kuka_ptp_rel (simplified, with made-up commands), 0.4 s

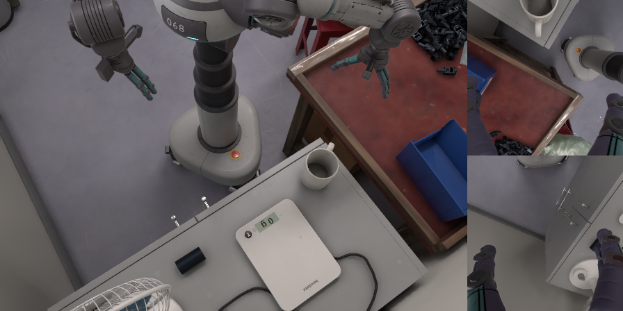R joints 148 -6 47 65 -19 -88 -46, 326 8 339, 0 0 -100, 0 100 0, 83, tips 0 -50 96, 8 49 97, -8 49 97. L joints 144 0 -103 125 44 -74 -38, 81 396 269, 14 -2 -99, -8 -100 1, 83, tips 0 59 91, 8 -59 91, -8 -59 91. Torso joints 320. Camera 585 353 966, -32 -16 -93, -44 90 0

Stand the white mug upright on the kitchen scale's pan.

R: PTP_REL {A1 0.00, A2 -0.02, A3 0.01, A4 -0.09, A5 0.01, A6 -0.08, A7 -0.01}
L: PTP_REL {A1 -0.96, A2 6.68, A3 17.57, A4 2.89, A5 18.12, A6 9.80, A7 -6.99}
L: SET_thumb({thumb_x 0.0, thumb_y -1.0, thumb_z 0.2})
L: SET_index({index_x 0.0, index_y 1.2, index_z 0.5})
L: SET_middle({middle_x 0.0, middle_y 1.2, middle_z 0.5})
